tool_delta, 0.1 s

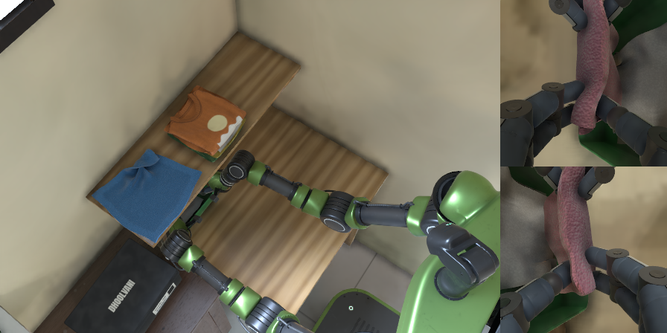R -277 1594 710, -95 32 2, -31 -93 21, 6, tips 0 -13 146, 12 9 148, -12 11 147. L -330 1595 638, -33 32 89, 30 93 -22, 6, tips 0 15 146, 12 -7 148, -12 -8 148. Base. Camera 2493, -4 90 44, 100 4 0

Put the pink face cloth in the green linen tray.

R501495498510500507494t500516493i500487494m500489496 L500506498489500494494t500483493i500513494m500514494 B500500500
